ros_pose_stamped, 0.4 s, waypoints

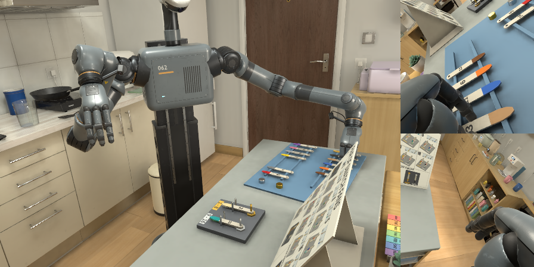R 480 -302 324, 0 1 -100, 100 0 0, 96, tips 17 -13 122, 29 106 123, 6 107 125, -18 107 121. L 402 582 25, 0 0 -100, -72 69 0, 4, tips 17 -33 124, 25 -62 126, 6 -44 75, -13 -40 66. Base. Camera 1334 -259 596, -91 24 -34, 28 96 -7
right_pose: {position: {x: 0.4798, y: -0.3015, z: 0.3244}, orientation: {x: -0.707, y: -0.707, z: -0.001, w: 0.003}}
right_gripper: {position: 0.0960}
right_thumb: {thumb_x: 0.0169, thumb_y: -0.0127, thumb_z: 0.1219}
right_index: {index_x: 0.0291, index_y: 0.1060, index_z: 0.1235}
right_middle: {middle_x: 0.0056, middle_y: 0.1070, middle_z: 0.1246}
right_ring: {ring_x: -0.0180, ring_y: 0.1068, ring_z: 0.1211}
left_pose: {position: {x: 0.4017, y: 0.5823, z: 0.0255}, orientation: {x: -0.393, y: 0.919, z: -0.001, w: 0.002}}
left_gripper: {position: 0.0035}
left_thumb: {thumb_x: 0.0165, thumb_y: -0.0329, thumb_z: 0.1241}
left_index: {index_x: 0.0248, index_y: -0.0620, index_z: 0.1261}
left_middle: {middle_x: 0.0056, middle_y: -0.0438, middle_z: 0.0745}
left_ring: {ring_x: -0.0131, ring_y: -0.0402, ring_z: 0.0664}
base: {forward: 0.0000, left: 0.0000, turn_left: 0.000}

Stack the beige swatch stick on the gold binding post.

right_pose: {position: {x: 0.4799, y: -0.3014, z: 0.3244}, orientation: {x: -0.707, y: -0.707, z: -0.001, w: 0.003}}
right_thumb: {thumb_x: 0.0168, thumb_y: -0.0127, thumb_z: 0.1219}
left_pose: {position: {x: 0.4020, y: 0.5747, z: 0.0418}, orientation: {x: -0.395, y: 0.919, z: 0.000, w: 0.002}}
left_gripper: {position: 0.0000}
left_thumb: {thumb_x: 0.0174, thumb_y: -0.0371, thumb_z: 0.1222}
left_index: {index_x: 0.0248, index_y: -0.0547, index_z: 0.1232}
left_middle: {middle_x: 0.0056, middle_y: -0.0438, middle_z: 0.0715}
left_ring: {ring_x: -0.0131, ring_y: -0.0402, ring_z: 0.0634}
base: {forward: 0.0000, left: 0.0001, turn_left: 0.000}
